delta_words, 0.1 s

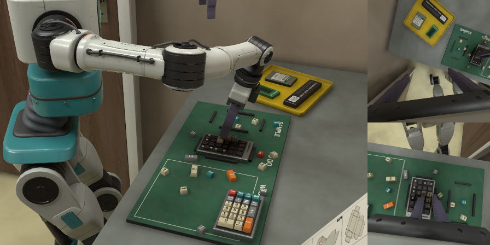R 124 718 1108, -25 97 8, 30 0 95, 24. L 77 480 1460, 0 100 0, 15 0 -99, 128. Base. Camera 1580, 0 53 85, 100 -1 0

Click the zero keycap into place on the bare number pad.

R left 14 up 6 near 18 ccw 1 open 19 L right 0 B500500500
